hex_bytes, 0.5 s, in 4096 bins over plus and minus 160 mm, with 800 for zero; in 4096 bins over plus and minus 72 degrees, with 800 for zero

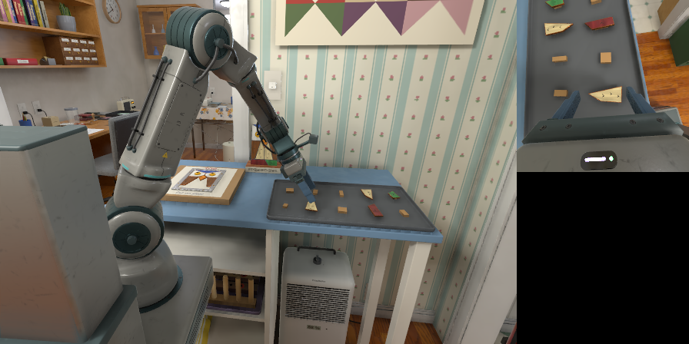R 164 364 766, 53 84 -10, -18 0 -98, 86. Base. Camera 421, 0 36 93, 100 0 0

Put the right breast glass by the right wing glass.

7DA8188C079A7F38A6371800800800
